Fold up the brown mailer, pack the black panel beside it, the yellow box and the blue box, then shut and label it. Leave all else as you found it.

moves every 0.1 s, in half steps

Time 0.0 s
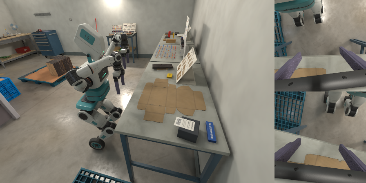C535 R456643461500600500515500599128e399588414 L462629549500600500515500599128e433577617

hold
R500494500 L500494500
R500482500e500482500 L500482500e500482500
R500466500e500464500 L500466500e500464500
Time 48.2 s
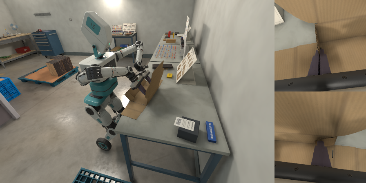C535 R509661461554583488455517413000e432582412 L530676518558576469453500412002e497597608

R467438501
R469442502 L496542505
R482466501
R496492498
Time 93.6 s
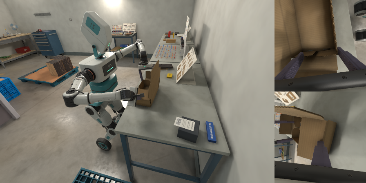C535 R495656446530563572484577439000e401608388 L515662519514597481408520533111e496593607

hold
R505512504500500500500
hold
R506504501
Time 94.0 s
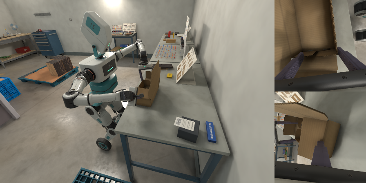C535 R495655448532560573486579441000e400609388 L515662519514597481408520533111e496593607

R506504501499500502500
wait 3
R504504500
hold
hold
R504504500500500500540
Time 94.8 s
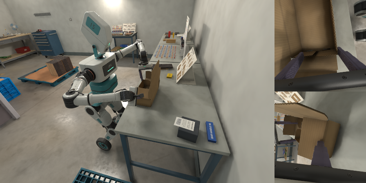C535 R495655448532561573486579440000e400609388 L515662519514597481408520533111e496593607

R506504501500500500540
R506504501499500502540
R504508500499500502540
R504502500502500501540
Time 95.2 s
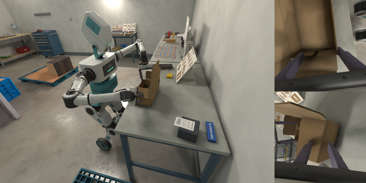C535 R495655448532561573486579440061e400609388 L515662520514597481408520532111e496593607

R504502500502500501524
R506504501499500502500
R509506515489500500500
R512508538475502498500
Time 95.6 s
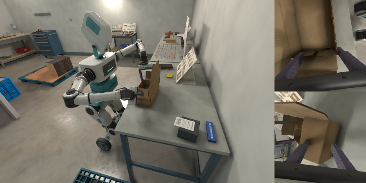C535 R496656450533564569486576436074e401608388 L515662520514597481408520533111e496593607

R515508546466500498500
R515506535466498498500
R515508522466496498500
R513510515465494500500
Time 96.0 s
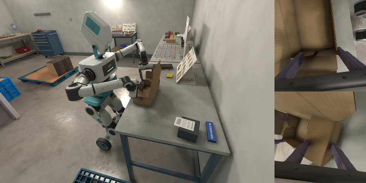C535 R497657456533580550488556418075e407599391 L515662520514597481408520532111e496593607

R513510510465490500500
R515512506465488500500
R515512505466488503500e544456534
R514512504466488503500
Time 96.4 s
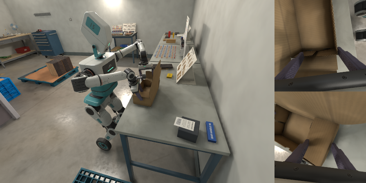C535 R498658456528592528493531405075e415590398 L515662520515597481407520532111e496593607

R514510504466486503500
R513512501465486505500
R513512501465488505500
R511510500466488503500
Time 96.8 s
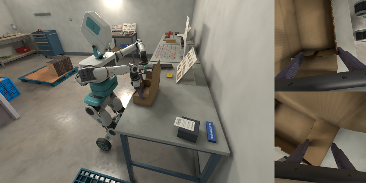C535 R499660456523597505501505400075e425581407 L515662520515597481407520532111e496593607

R512508498466486503500
R510508498465486505500
R509506495465486505500
R509504493466486503500
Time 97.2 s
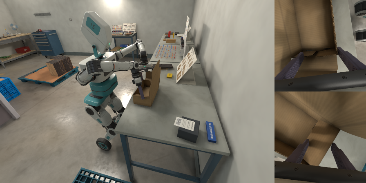C535 R500660455521596481510478403075e433576418 L515662520515597481407520532111e496593607

R508502492466484503500e524476550
R508500491469480502500e518476545
R508498492470478500500
R508498492471476501500 L487550514
